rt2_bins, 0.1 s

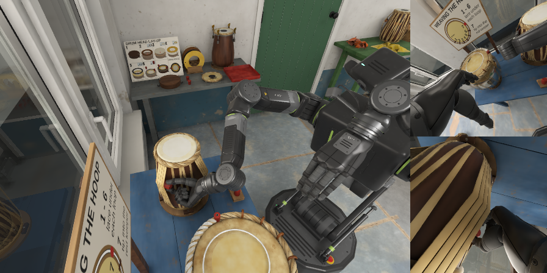R 725 -241 198, 73 -68 5, 12 6 -99, 9, tips 15 31 124, 15 63 125, 7 45 65, -10 42 58, -22 41 52. L 439 58 369, 0 0 -100, -100 0 0, 96, tips 15 12 123, 21 -106 124, 4 -106 125, -13 -107 122, -28 -104 102. Base. Camera 842 185 802, -39 -63 -67, -84 54 -2

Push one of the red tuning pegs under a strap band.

0 128 128 126 128 128 128 255 128 128 128 128 128 128 128 128 128 128 128 128 128 128 128 128 128 128 128 128 128 0 128 128 128 128 128 128 128 128 128 128 128 128 128 128 128 128 128 128
